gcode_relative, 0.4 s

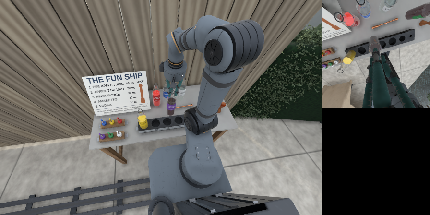R 446 27 293, 1 -1 -100, 45 -89 2, 26. Camera 9 158 839, 54 -8 -84, -15 -99 0

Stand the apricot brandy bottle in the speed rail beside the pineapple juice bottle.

G91 G1 X-40.7 Y81.2 Z-2.5 A0.2 B0.0 C0.0 S14.3
